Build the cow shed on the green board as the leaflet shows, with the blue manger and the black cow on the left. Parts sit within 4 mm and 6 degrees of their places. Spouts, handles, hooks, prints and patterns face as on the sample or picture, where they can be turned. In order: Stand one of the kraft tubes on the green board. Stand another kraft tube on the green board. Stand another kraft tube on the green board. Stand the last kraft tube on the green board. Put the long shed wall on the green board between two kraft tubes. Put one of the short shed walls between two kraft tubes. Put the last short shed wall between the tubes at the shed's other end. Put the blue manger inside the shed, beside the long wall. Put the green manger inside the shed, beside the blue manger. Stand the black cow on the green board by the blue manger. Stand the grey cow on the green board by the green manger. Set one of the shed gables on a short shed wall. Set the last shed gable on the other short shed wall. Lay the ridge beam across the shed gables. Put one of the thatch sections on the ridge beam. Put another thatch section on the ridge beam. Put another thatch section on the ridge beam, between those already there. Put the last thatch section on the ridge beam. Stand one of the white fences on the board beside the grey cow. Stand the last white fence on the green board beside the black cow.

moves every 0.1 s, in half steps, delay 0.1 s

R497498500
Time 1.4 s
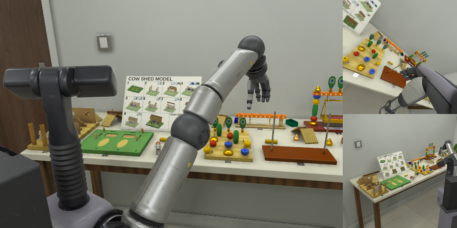C519 R565563462500600500559500581081t513490603i518589604m503590605r489590602e509561399

R497496500
R497490500e500492500
R497480500e498480499
R497468500e497466498
R497458500e498458499
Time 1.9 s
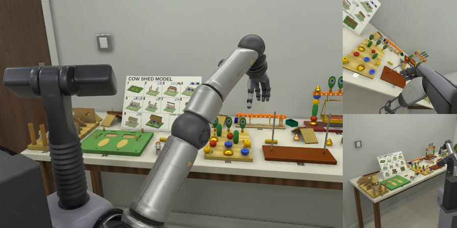C519 R565561462500600500559500581081t513490603i518589604m503590605r489590602e509558399

R497448500e502454501
R497440500e511460509
R497434500e524476521
R500434500e524478521
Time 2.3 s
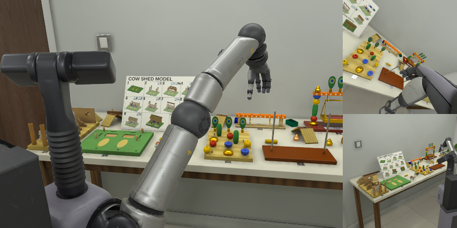C519 R565553462500600500559500581081t513490603i518589604m503590605r489590602e511552400

R500440500e510458510
R498440499e506452505
R496440499e502446501
R497440500e503448502
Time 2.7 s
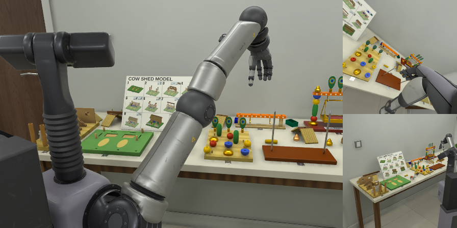C519 R565542462500600500559500581081t513490603i518589604m503590605r489590602e513545402

R499442502e500444500
R499442502e500442500
R497440500e500442500
R497442500e492434494
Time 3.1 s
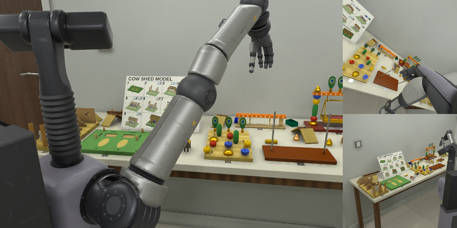C519 R565533462500600500559500581081t513490603i518589604m503590605r489590602e513535402

R497442500e497440498
R497440500e500446500
R497440500e503448502
R498440499e502446501
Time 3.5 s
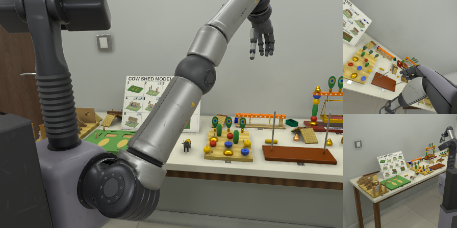C519 R565523462500600500559500581081t513490603i518589604m503590605r489590602e513526402

R498440499e500444500
R497442500e497440498
R497444500e495438496
R497442500e500446500
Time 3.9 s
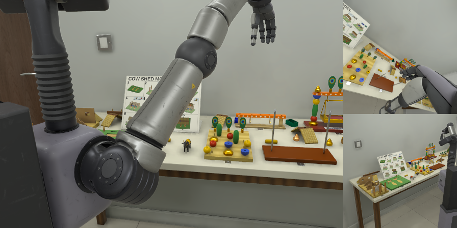C519 R565514462500600500559500581081t513490603i518589604m503590605r489590602e512516402

R497440500e502446501
R497440500e502446501
R497440500e500442500
R497442500e495436496
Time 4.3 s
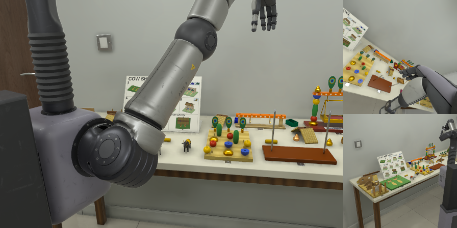C519 R565504462500600500559500581081t513490603i518589604m503590605r489590602e513507402

R496444499e489430491
R496448499e485426486
R496456499e478418480
R497466500e482436484
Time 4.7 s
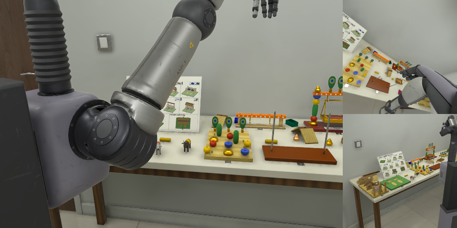C519 R565495462500600500559500581081t513490603i518589604m503590605r489590602e510494400

R497476500e490460490
Re497486498
R497494500
hold
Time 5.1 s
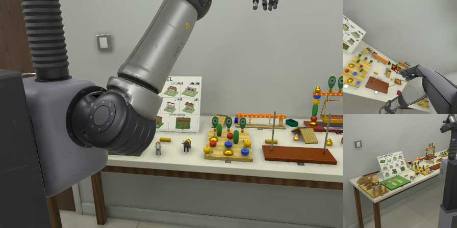C519 R565492462500600500559500581081t513490603i518589604m503590605r489590602e509489399

hold
hold
R496502502499500502500
R496520505495504506500
R495548509490508513500
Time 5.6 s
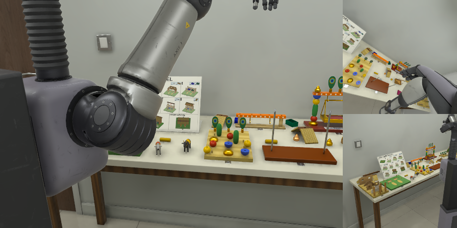C519 R565493462499600499559501581081t513490603i518589604m503590605r489590602e509490399

R492582514483512522500e508508506
R485616519475516529500e513514510
R474646520466520534500e517522514
R457672522457522535500e518526519
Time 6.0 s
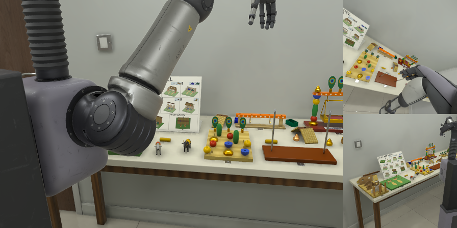C519 R563510464483598487564521574081t513490603i518589604m503590605r489590602e511492401

R437688519450522532500e520530520
R412696515443518527500e521532522
R390692508441514517500e521536522
R372680502442506506500e524536521
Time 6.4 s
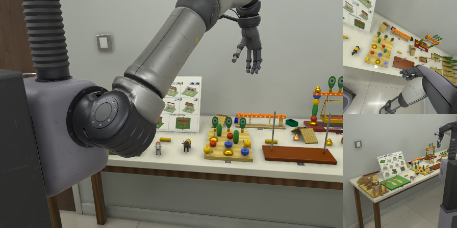C519 R550542466464585462565552555081t513490603i518589604m503590605r489590602e514497404

R360662497449496493500e522538520
R351638496462488483500e524538518
R347612497477480474500e523540516
R346582502496474469500e523540513
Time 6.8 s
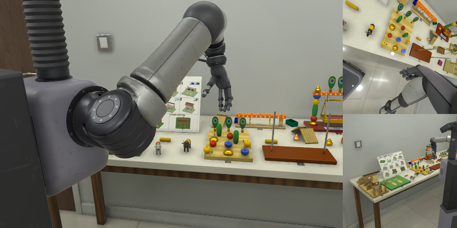C519 R526567465472574439567560543081t513490603i518589604m503590605r489590602e518503408

R351552508515472468500e523538510
R356524515533472470500e522536507
R363498520548474477500e522534504
R370478523559476483500e520532503
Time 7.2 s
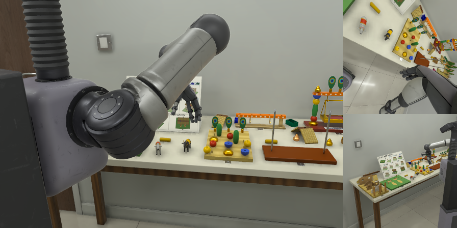C519 R503574467496585447568541561081t513490603i518589604m503590605r489590602e521509409

R383462523563480491500e519530502
R396450520562484498500e517528501
R412446515559488503500e516524499
R429448510551490507500e514520498
